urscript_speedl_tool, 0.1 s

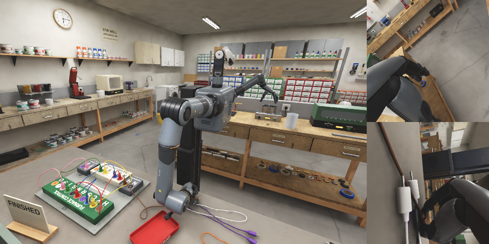R 69 618 657, 62 72 32, -24 -21 95, 6, tips 14 31 123, 25 62 125, 6 44 75, -13 40 66. L 754 276 1444, 0 100 0, -88 0 47, 96, tips 17 13 122, 29 -106 123, 6 -107 125, -18 -107 121. Base. Camera 634, 1 32 95, 100 -2 0

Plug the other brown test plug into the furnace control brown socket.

speedl(in_tool([0.000, 0.000, 0.000, 0.00, 0.00, 0.00]), a=5) # right
rq_move(255) # right
set_thumb([-0.001, 0.015, -0.002]) # right
set_index([0.000, 0.000, 0.000]) # right
set_middle([0.000, 0.000, 0.000]) # right
set_ring([0.000, 0.000, 0.000]) # right
speedl(in_tool([0.000, 0.000, 0.000, 0.00, 0.00, 0.00]), a=5) # left
rq_move(0) # left
set_thumb([0.000, 0.000, 0.000]) # left
set_index([0.000, 0.000, 0.000]) # left
set_middle([0.000, 0.000, 0.000]) # left
set_ring([0.000, 0.000, 0.000]) # left
set_base([0.000, 0.000, 0.00])
